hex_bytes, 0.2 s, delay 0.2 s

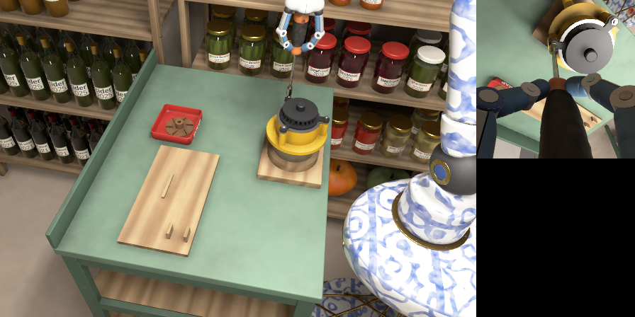R 155 552 881, -2 100 -6, -2 -6 -100, 18, tips 0 -14 145, 17 9 145, -16 9 146. Base. Camera 879, 2 73 68, 100 -3 0

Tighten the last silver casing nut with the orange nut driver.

80B80A82A8157D9BD7F9A800800800800800800800800800800800800
